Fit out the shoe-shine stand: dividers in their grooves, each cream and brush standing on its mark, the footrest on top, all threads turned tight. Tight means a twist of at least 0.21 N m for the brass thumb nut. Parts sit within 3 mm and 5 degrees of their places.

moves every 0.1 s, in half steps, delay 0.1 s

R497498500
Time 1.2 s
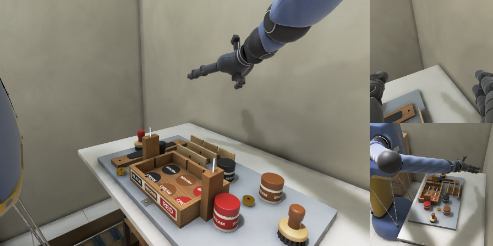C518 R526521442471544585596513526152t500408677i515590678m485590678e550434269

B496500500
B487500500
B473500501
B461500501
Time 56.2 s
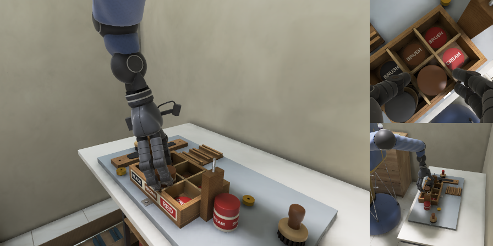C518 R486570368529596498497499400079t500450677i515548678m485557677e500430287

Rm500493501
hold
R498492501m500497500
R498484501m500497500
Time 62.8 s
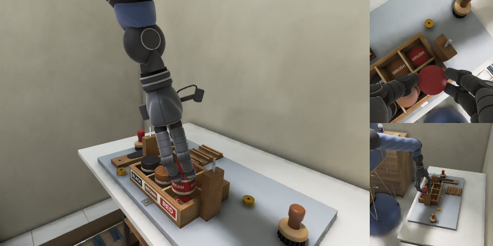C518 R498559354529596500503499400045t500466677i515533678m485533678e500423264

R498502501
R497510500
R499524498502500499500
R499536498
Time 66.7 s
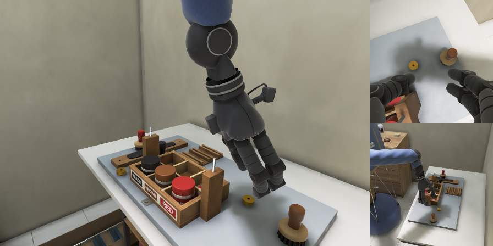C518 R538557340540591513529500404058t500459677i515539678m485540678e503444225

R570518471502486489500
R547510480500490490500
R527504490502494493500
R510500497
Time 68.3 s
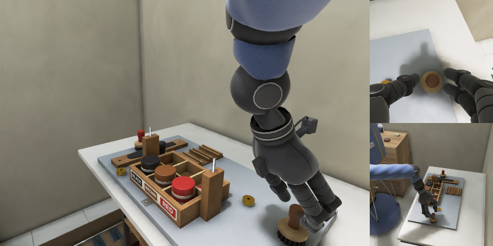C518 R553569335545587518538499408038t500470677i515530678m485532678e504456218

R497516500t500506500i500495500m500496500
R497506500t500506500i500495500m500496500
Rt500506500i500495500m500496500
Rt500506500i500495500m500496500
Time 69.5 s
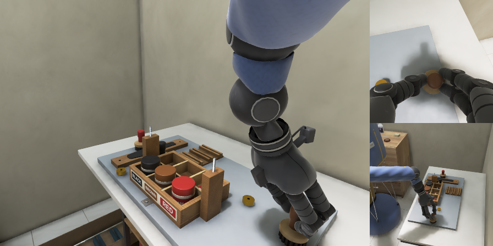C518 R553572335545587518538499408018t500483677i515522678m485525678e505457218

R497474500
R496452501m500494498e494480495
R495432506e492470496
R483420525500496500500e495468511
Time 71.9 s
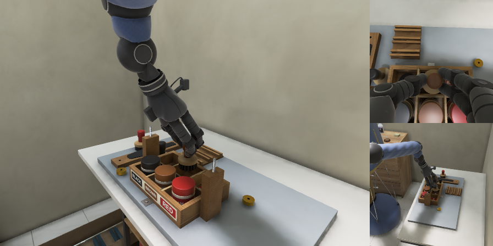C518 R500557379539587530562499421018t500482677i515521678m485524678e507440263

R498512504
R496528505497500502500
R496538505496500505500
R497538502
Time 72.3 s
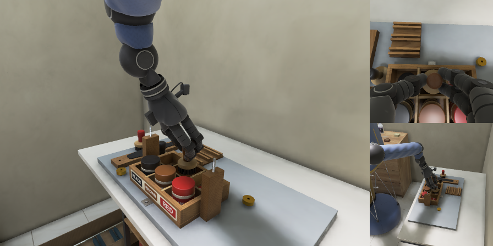C518 R499563380537589528562499421018t500482677i515521678m485524678e508443265

R498530501
R497522500
R497512500
R497504500
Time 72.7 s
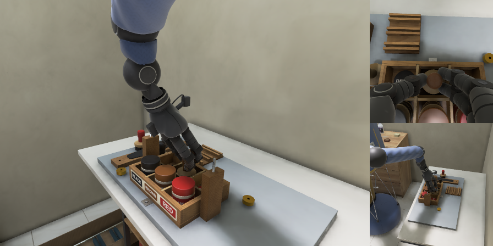C518 R499569380536589528562499421018t500482677i515521678m485524678e509447266

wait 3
Rt500505498i500496499m500496499
Rt500499500i500499500m500499500
Rt500498500i500501500m500502500
Rt500497500i500503500m500503500
Rt500497500i500504500m500504500
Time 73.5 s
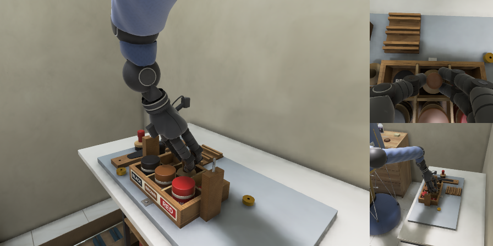C518 R499569380536589528562500421022t500480677i515522678m485526678e509447266

Rt500489500i500508500m500508500
Rt500484500i500512500m500513500
Rt500487500m500509500
Ri500506500m500503500
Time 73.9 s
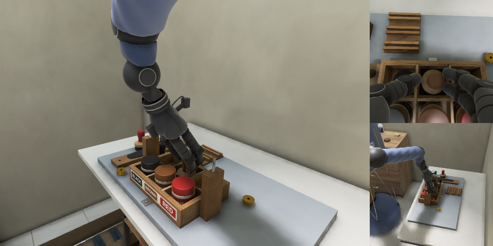C518 R499569380536589528562500421047t500465677i515533678m485537678e509447266

Rm500498500
Rm500498500
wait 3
R498492501
R498482501e496488498
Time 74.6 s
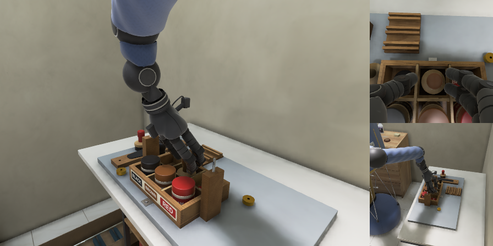C518 R499569380536589528562500421050t500463677i515535678m485535678e509447266

R496468501
R496452501
R495438504498500501500
R495424511497500502500
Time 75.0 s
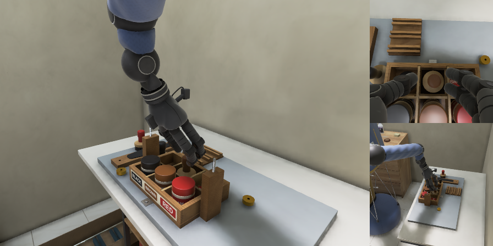C518 R499560380536589528562500421050t500463677i515535678m485535678e507441265

R488430534495498504500
R477454567495498504500e485470563
R466480592495498504500e484480593
R459496600495498504500e486494602
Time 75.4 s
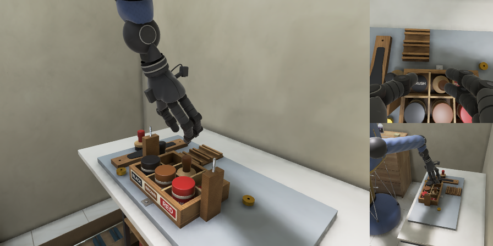C518 R495550392533591526563499422050t500463677i515535678m485535678e503434277

R453502594496498505500e483502602
R448502588498498504500e479504600
R443502584498498504500e477506594
R434502583498498504500e474508593
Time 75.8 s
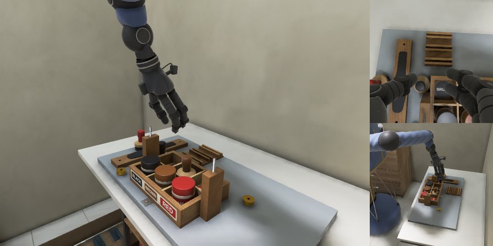C518 R485551412530593523564499423050t500463677i515535678m485535678e499433299

R428504578498498504500e470508591
R422504572498498504500
R417506566498498504500
R416506562496496505500
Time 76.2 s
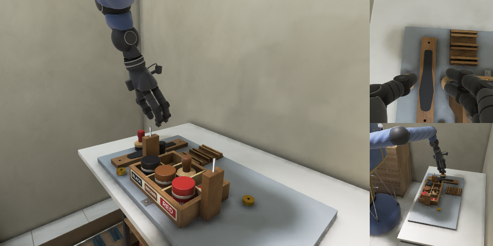C518 R469553427526594521565499424050t500463677i515535678m485535678e491434318

R427514549
R444530536497498502500
R467538519
R486530508500500503500
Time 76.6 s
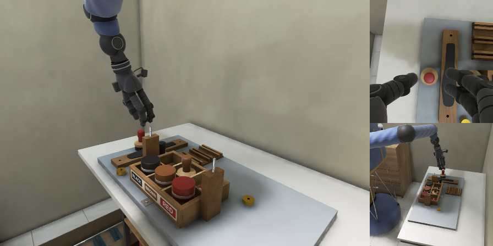C518 R457559435524595519566498425050t500463677i515535678m485535678e486438331

R494518502
hold
hold
hold
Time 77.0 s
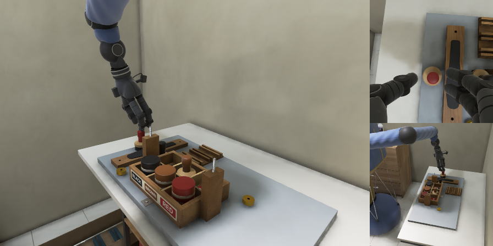C518 R456561436523595519566499425050t500463677i515535678m485535678e486440331

R499506498t500506500i500495500m500496500
R499518498500498500500
R499532498t500506500i500495500m500496500e503520508
R500540500t500506500i500495500m500496500
R497536500t500506500i500495500m500496500
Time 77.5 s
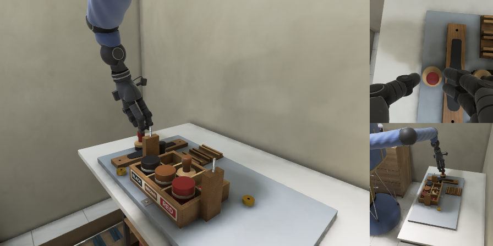C518 R457566435523595520567499425039t500470677i515530678m485531678e487443332

R499526498t500506500i500495500m500496500
R499510498t500506500i500495500m500496500
Rt500506500i500495500m500496500
Rt500506500i500495500m500496500
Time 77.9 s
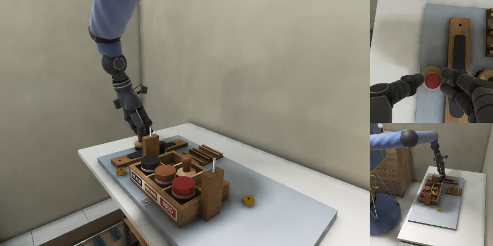C518 R457571435523595520567499425026t500477677i515524678m485527678e488446333

R497498502499500498500t500506500i500495500m500496501
Rt500501500i500499500m500496501
Rm500495500
R499498498t500505498i500497499m500498499
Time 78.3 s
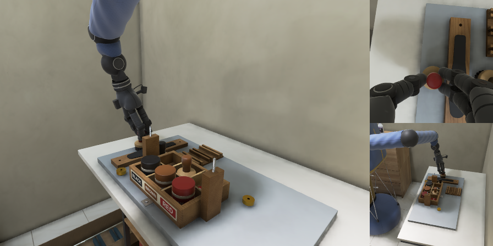C518 R457571435523595519567499425020t500480677i515522679m485523679e487446333

R499496498t500509497i500494498m500497498
R497488500t500510496i500493498m500497498
R497476500t500508497m500495498
R500452500
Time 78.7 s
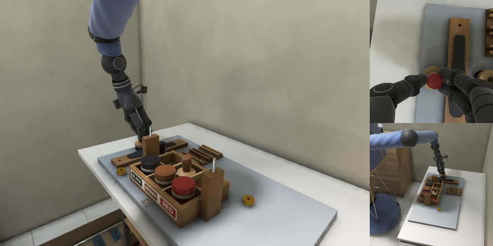C518 R457570435523595519567499425018t500482676i515522678m485523678e487444333

R505434496500504500500
R520422483500514500500
R538422470500528500500e492436469
R560442456500542500500t500508497m500494498e488430467
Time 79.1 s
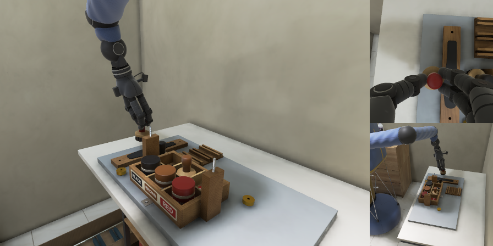C518 R460556433525595518561499421018t500482676i515521678m485523678e486434327

R575464447500550500500t500509497i500492497m500493498e488438469
R584482438500556500500t500510497i500491497m500492498e495454466
R581488435499558498500e500470470
R577490429497558500500t500510496e495468474
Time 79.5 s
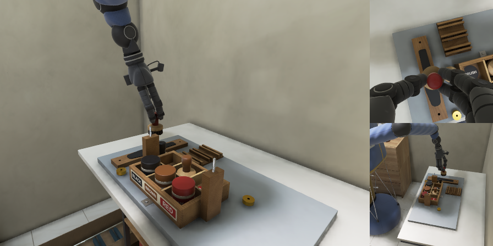C518 R477550421529595508528500404017t500482677i515521678m485523678e485423319

R572488425497558500500e500474470
R568486420499558498500e513490463
R564490418499558498500e510486463
R560490416500558500500e503476463
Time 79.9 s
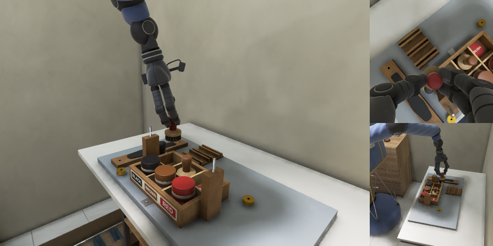C518 R492548404530595495485500401017t500483677i515521678m485523678e486418311

R555486413499558498500e509486458
R551488408497556500500e522504449
R549492405497556500500e516494451
R543502406498554501500e508486457
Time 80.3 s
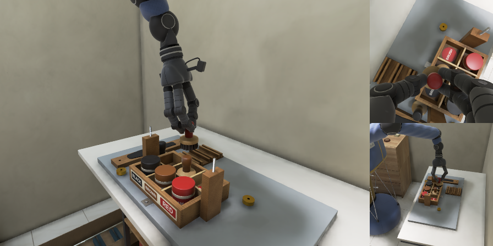C518 R505546384525595483446500416017t500483677i515521678m485523678e489415300

R536512414500552500500e514502458
R525534437499538498500
R516550461497522500500
R505544484
